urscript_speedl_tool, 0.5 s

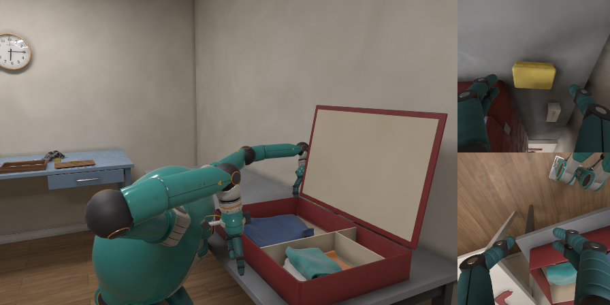R 26 448 827, 14 99 3, -12 -1 99, 61, tips 0 -40 145, 12 39 147, -12 39 146. L 400 525 1639, 9 95 -29, 96 0 30, 116, tips 0 67 145, 12 -66 147, -12 -65 147. Base. Camera 608, 0 18 98, 100 0 0

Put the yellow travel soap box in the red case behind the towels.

speedl(in_tool([0.000, 0.000, 0.000, 0.00, 0.00, 0.00]), a=5) # right
rq_move(130) # right
set_thumb([0.000, 0.000, 0.000]) # right
set_index([0.000, 0.000, 0.000]) # right
set_middle([0.000, 0.000, 0.000]) # right
speedl(in_tool([-0.007, 0.004, 0.082, 0.01, 0.03, 0.00]), a=5) # left
rq_move(37) # left
set_thumb([0.000, -0.007, 0.000]) # left
set_index([0.000, 0.006, 0.000]) # left
set_middle([0.000, 0.005, -0.001]) # left
set_base([0.000, 0.000, 0.000])
